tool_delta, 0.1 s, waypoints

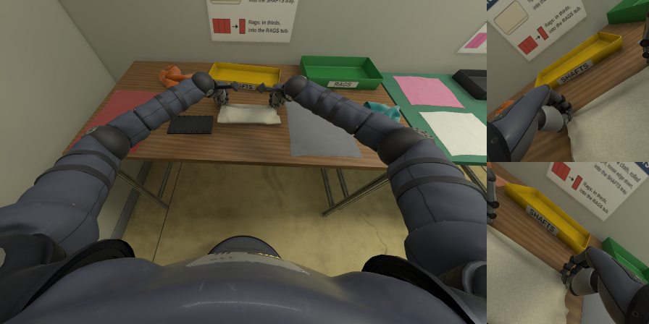R 131 476 591, -9 98 17, 0 -17 99, 0, tips 18 47 121, 24 58 126, 4 52 123, -12 50 121, -27 52 109. L -82 477 609, 11 98 16, -11 17 -98, 0, tips 14 -50 121, 21 -57 126, 3 -55 125, -12 -49 121, -27 -50 109. Base. Head 3 58. Camera 1352, 0 85 53, 100 0 0

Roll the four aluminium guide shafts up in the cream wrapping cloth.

R499501508500500500500t501521489i496480492m501496498r500500500l500501500 L499498507500500500501t505480489i498520492m501508496r500500500l500500500 B500500500 E501498
